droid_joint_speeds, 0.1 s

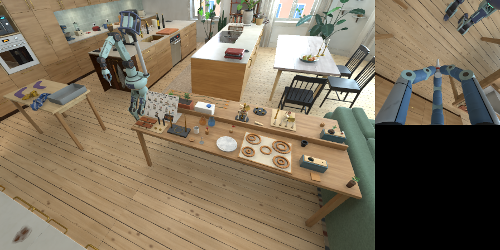R joints 5 1 120 1 51 -106, 360 -33 301, 1 0 -100, -17 99 0, 10, tips 0 -13 146, 12 7 146, -11 7 146. Torso joints 284. Base. Camera 1767 1701 1236, -68 -32 -66, -39 92 -5

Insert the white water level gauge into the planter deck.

[0.00, -0.02, 0.02, 0.00, -0.01, 0.00, 1.00, 0.000, 0.000, 0.000, 0.000, 0.000, 0.000, 0.000, 0.000, 0.000, 0.000, 0.250, 0.000, 0.00]
